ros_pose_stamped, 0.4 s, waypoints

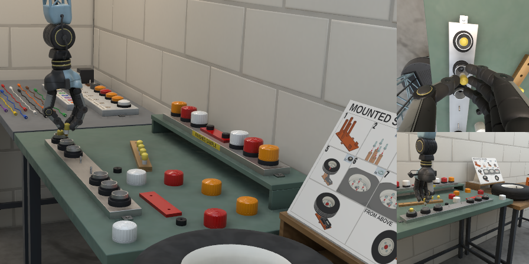R 538 295 957, 7 -2 -100, 96 -25 8, 15, tips 0 -18 175, 30 14 176, 0 20 179, -30 13 176. Camera -478 -1518 1448, 64 73 -24, 76 -65 5
pose: {position: {x: 0.5382, y: 0.2951, z: 0.9566}, orientation: {x: 0.792, y: 0.610, z: 0.022, w: 0.031}}
gripper: {position: 0.0147}
thumb: {thumb_x: 0.0000, thumb_y: -0.0178, thumb_z: 0.1751}
index: {index_x: 0.0303, index_y: 0.0141, index_z: 0.1760}
middle: {middle_x: 0.0000, middle_y: 0.0202, middle_z: 0.1787}
ring: {ring_x: -0.0303, ring_y: 0.0126, ring_z: 0.1762}

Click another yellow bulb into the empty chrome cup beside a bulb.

pose: {position: {x: 0.5358, y: 0.2952, z: 0.9256}, orientation: {x: 0.791, y: 0.608, z: 0.045, w: 0.058}}
gripper: {position: 0.0002}
thumb: {thumb_x: 0.0000, thumb_y: -0.0121, thumb_z: 0.1730}
index: {index_x: 0.0303, index_y: 0.0145, index_z: 0.1760}
middle: {middle_x: 0.0000, middle_y: 0.0092, middle_z: 0.1751}
ring: {ring_x: -0.0303, ring_y: 0.0130, ring_z: 0.1761}
